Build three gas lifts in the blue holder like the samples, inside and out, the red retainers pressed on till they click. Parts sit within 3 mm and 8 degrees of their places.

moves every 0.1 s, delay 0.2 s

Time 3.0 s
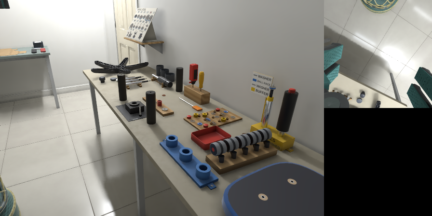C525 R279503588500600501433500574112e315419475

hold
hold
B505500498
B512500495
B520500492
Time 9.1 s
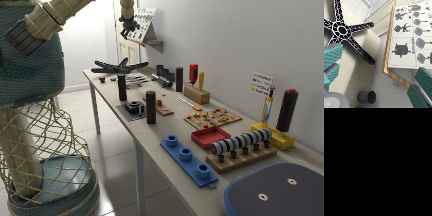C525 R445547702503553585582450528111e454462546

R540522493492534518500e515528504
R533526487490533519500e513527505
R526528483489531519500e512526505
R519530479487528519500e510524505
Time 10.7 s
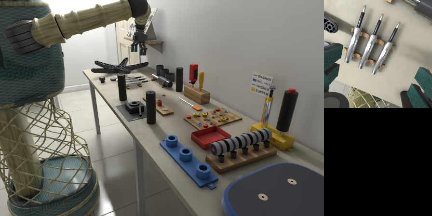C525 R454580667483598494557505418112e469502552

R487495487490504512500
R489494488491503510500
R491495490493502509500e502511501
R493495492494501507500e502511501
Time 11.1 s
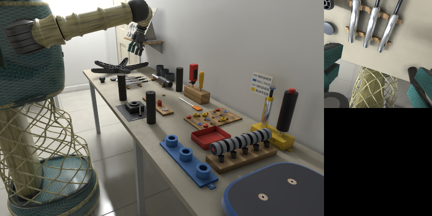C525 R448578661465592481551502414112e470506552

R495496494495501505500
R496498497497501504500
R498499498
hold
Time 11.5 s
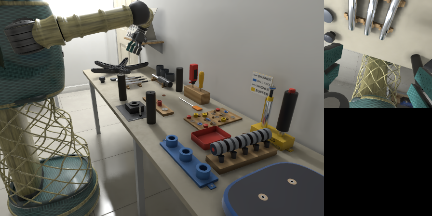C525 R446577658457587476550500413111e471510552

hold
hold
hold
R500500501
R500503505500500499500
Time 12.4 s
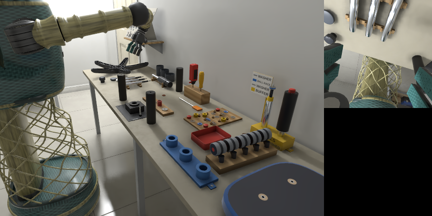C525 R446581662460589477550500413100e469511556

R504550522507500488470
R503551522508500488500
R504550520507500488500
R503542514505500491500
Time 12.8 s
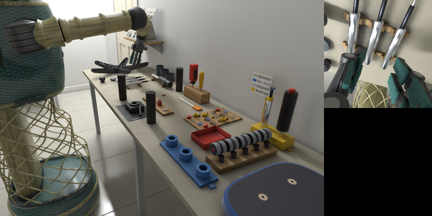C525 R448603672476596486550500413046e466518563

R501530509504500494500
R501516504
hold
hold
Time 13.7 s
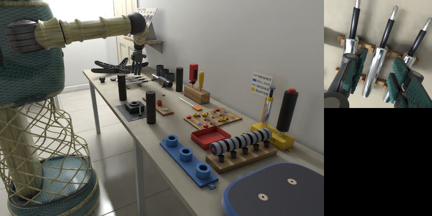C525 R447619675485598491549500413046e465523566

R485525491
R492527495
R495522497
R497514499
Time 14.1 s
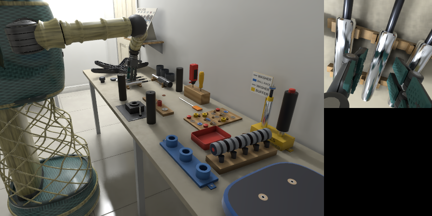C525 R439630670485598491549500413046e466528565

R499506500
hold
hold
R500500499500500500460
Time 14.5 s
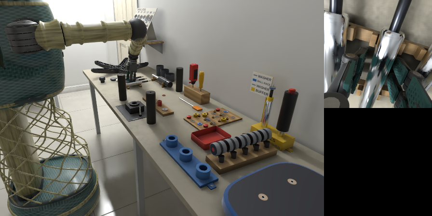C525 R438635670485598491549500413046e466530566

R500499499500500500460
R500499500500500500460
R500500501500500500470
hold
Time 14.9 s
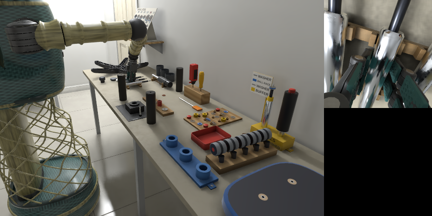C525 R439635670485598491549500413026e466530566

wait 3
R500486499
R502471496
R510461486501501499500
R517459476501503498500e515473467
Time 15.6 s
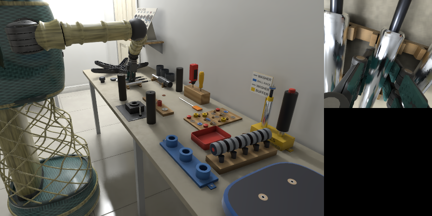C525 R439631670485598491549500413026e467526564

R524461468501505497500e516471461
R525466464502507496500
R525469463502509494500
R526471461502511492500
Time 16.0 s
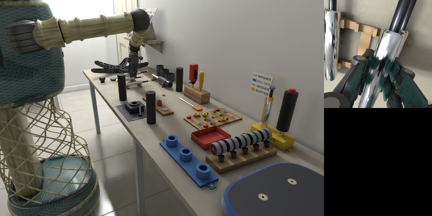C525 R447615658489599495544500410026e473512548

R527473459503513491500
R527474458503514491500
R526476457502515490500
R526478457501515489500
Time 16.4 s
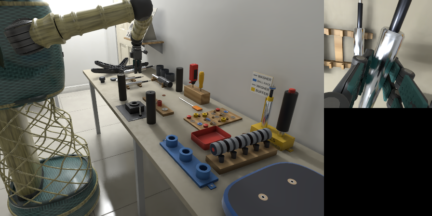C525 R458603641501600501527500404026e476497528

R526481456500514489500e497474463
R526483455500514489500
R526486453499515489500
R525488452499515489500
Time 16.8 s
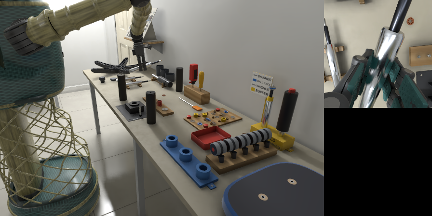C525 R470594621518598501505500400026e474484510

R524490453498514489500
R525491451497515489500
R524493451497515489500e493488475
R523495450496515489500e494492476
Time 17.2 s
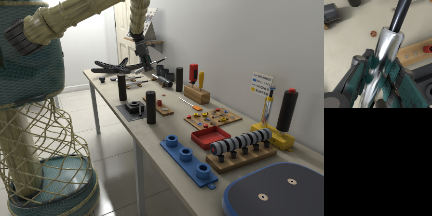C525 R481589600534594495483501402026e471475496

R521498449495515490500
R520498449495515490500
R519499449494514490500
R519498448493514490500
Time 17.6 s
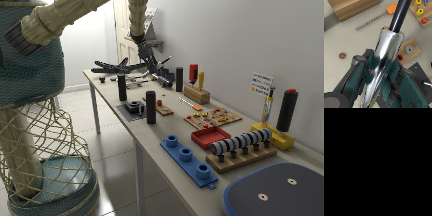C525 R491588577545587481461501408026e468472485

R519498448493515490500
R518498448493515491500
R518499448492515491500
R518499448491515491500
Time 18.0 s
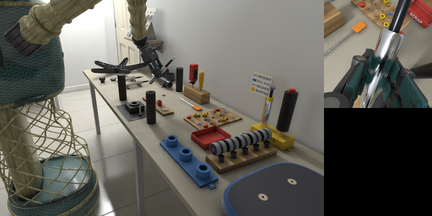C525 R500588554552577463442501419026e466470478

R518498448491515492500e500503489
R516498447491515493500
R514499446490515493500
R513499447490515493500
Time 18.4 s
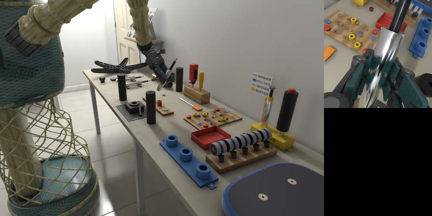C525 R508587530550566443425500434026e465471472

R513499448490515494500
R512499447489515494500
R511500446489515495500
R511500446489515496500
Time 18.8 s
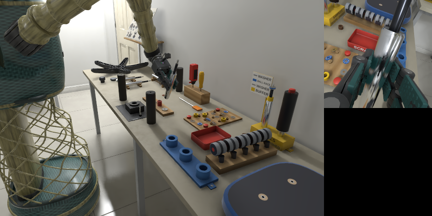C525 R513588507540552425412500453026e465473468

R509500446488514496500
R508501446488514497500
R508502446489514498500e503502508
R508502446489514498500e504502511
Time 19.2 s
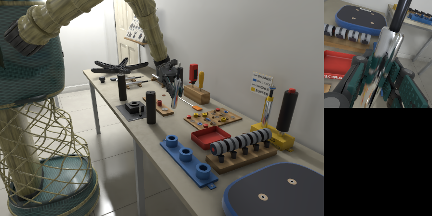C525 R518588482525537410404500473026e466477464

R507501448490512498500
R505502447492509499500
R505504446494507500500
R505506450496505500500
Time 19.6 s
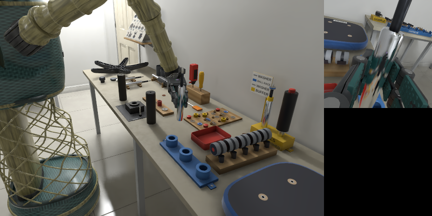C525 R521590458507523403400500493026e467480463

R504509462497503500500
R502510475
R501506487
R500501496
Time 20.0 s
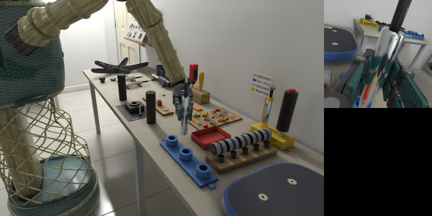C525 R523594439501518402400500499026e467485457

hold
hold
hold
hold
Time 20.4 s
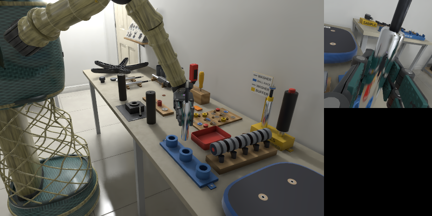C525 R523595436501517402400500499026e467485456

R500497502
hold
hold
hold
R501508494
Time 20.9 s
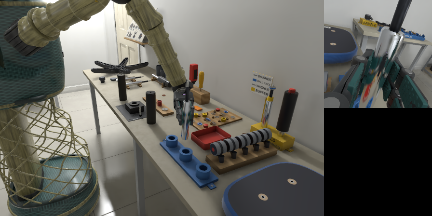C525 R523595437501517402400500499026e467485456

R502516487
R502520485
R501518487
R500513493
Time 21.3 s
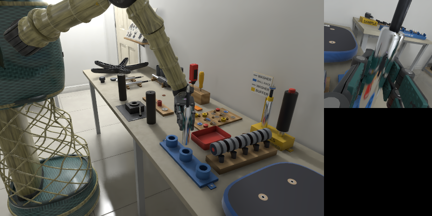C525 R524601432501517402400500499026e468490455

R499510499
R499512501
R499515501
R500514500
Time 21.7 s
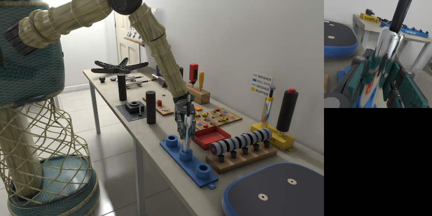C525 R524608430501517402400500499026e470495456

R499512500
R499510500
R499511500
R500509500
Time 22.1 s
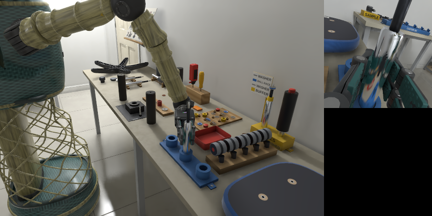C525 R524613430501517401400500499026e472499457

hold
hold
R501503500
R501500500
hold
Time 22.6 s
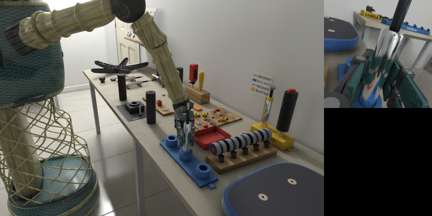C525 R524614430501517401400501499026e472500457

R500499501
hold
R500499500
R500500500500500500523
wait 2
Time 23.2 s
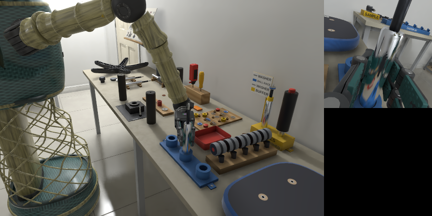C525 R524614430501517401400500499026e472500457

hold
hold
hold
R499497513
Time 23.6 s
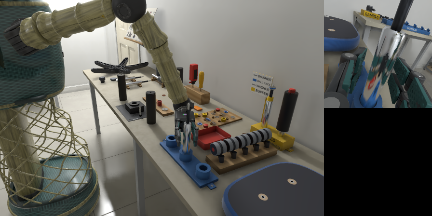C525 R524614430501517401400500499049e472500457

R499494526
R500488530
R500484528501499500496
R499487536502497500500
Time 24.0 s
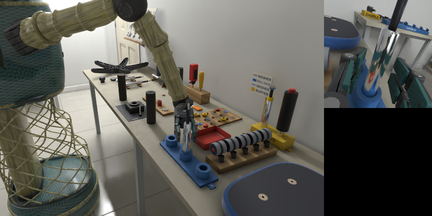C525 R524612439501517401400500499049e473498461

R498494547504496500500
R495499551508492501500
R491500548511488501500
R487500545512487501500
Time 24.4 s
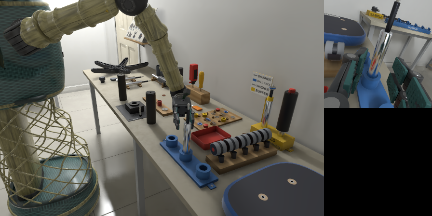C525 R523609458509524403400500491045e473493467

R487501546513487503500
R489502547513487504500
R488502547512487504500
R488502547512486504500
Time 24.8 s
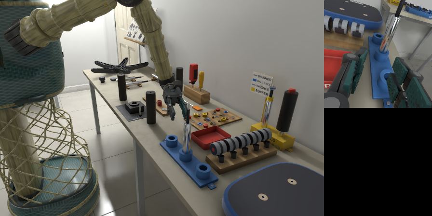C525 R518609478526542413404500471045e471486468

R487502546512486505500
R488501546512487506500
R488501547512487507500
R488502547511486507500
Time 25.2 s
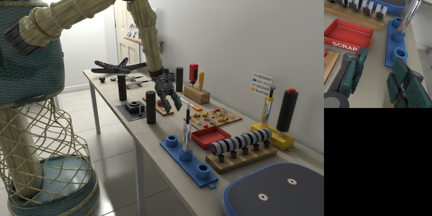C525 R513610499539559429412500452045e469482468

R487502547511486507500
R487502547511486508500
R488502548510486509500
R488502548509486510500
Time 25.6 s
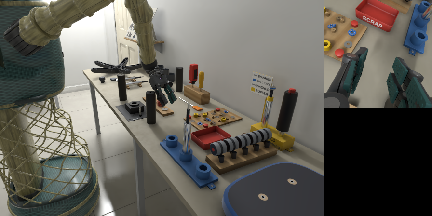C525 R507610520545573448425500434045e469480469

R488501548509487510500
R487501547509487510500
R487502546509486510500
R488502547508486511500
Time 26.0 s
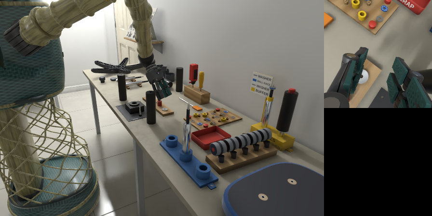C525 R502611541542585467440499420045e470480472

R488501547507486511500
R487501548507486512500
R487501547506486512500
R488501547506487512500
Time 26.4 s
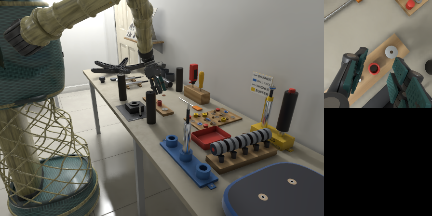C525 R496611562532594484458499409045e472482477

R487502547505487512500
R487502547504486513500
R488501547504486513500
R488501547503486513500
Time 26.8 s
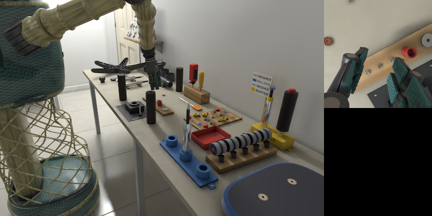C525 R490612583516599495477499403045e475487487

R487501546502486513500e509524526
R487501546501487513500e509527528
R487501546501487513500
R487501547501487512500
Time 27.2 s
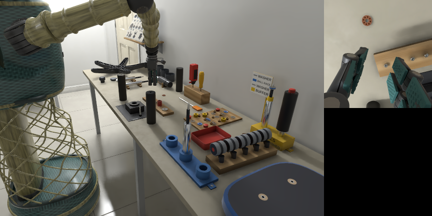C525 R484612604496600499498499400045e479496499

R486502547500486512500
R486501546499486512500
R487501546498487512500
R487500546497487512500
